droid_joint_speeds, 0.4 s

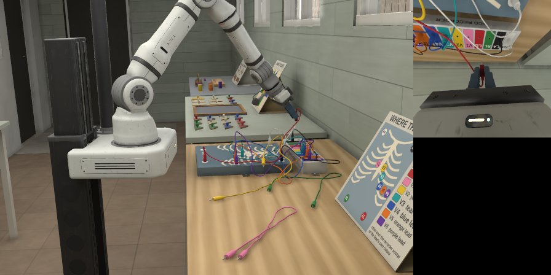R joints -34 35 109 92 -9 -79, 611 327 969, 57 19 -79, -31 95 1, 11. Torso joints 542. Base. Camera 410 -1461 1312, -8 97 -23, 100 7 -3

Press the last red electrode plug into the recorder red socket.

[-0.10, 0.31, -0.04, -0.59, -0.31, 1.00, 1.00, 0.000, 0.000, 0.000, 0.000]
